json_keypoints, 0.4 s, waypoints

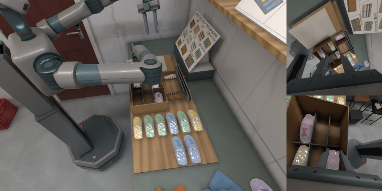R 474 -251 906, -31 -26 -91, -83 55 13, 42. L 694 -164 1190, -14 -37 -92, 61 -77 21, 48. Base. Camera 138 -887 1631, 33 56 -76, 80 -59 -8
{"right": {"points": [511.3, -220.6, 1015.9, 499.1, -268.0, 902.1, 448.2, -234.4, 910.1]}, "left": {"points": [711.3, -120.3, 1300.0, 714.8, -190.2, 1196.8, 673.7, -138.0, 1182.4]}, "base": [0.0, 0.0, 0.000]}

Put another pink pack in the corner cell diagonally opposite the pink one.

{"right": {"points": [510.9, -220.4, 1015.7, 505.0, -271.9, 900.9, 441.7, -230.1, 910.9]}, "left": {"points": [711.4, -120.1, 1299.8, 714.9, -190.0, 1196.6, 673.8, -137.9, 1182.3]}}
